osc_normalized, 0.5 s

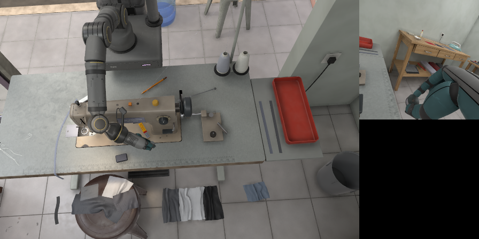R 609 138 929, -18 45 -88, 70 68 21, 7, tips 13 26 105, 13 54 106, 5 37 57. Base. Camera 990 253 1942, -43 0 -91, 6 100 -2

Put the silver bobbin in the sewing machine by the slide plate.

[-0.195, -0.543, 0.343, 0.044, 0.010, -0.150, 1.00, 0.000, 0.000, 0.000, 0.000, 0.000, 0.000, 0.000, 0.000, 0.000, 0.000, 0.000, 0.000]
